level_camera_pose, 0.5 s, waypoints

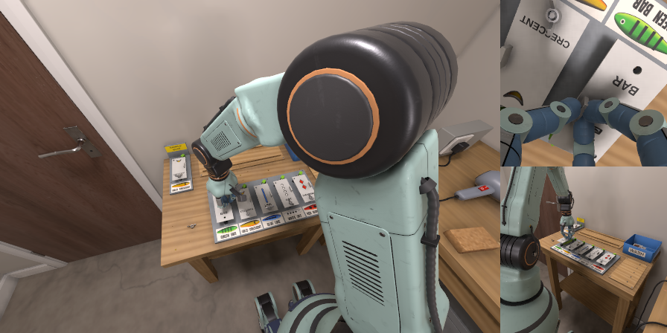R -81 567 323, 4 100 0, -96 4 -28, 1, tips 0 -11 146, 6 4 145, -6 4 146. Base. Head -16 50. Camera 621, 0 77 64, 100 0 0
R480642331504600500404504472001t500500500i500500500m500500500 B500500500 E500500

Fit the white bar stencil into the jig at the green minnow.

R480643331504600500404504472000t500514493i490490493m511488491 E499499
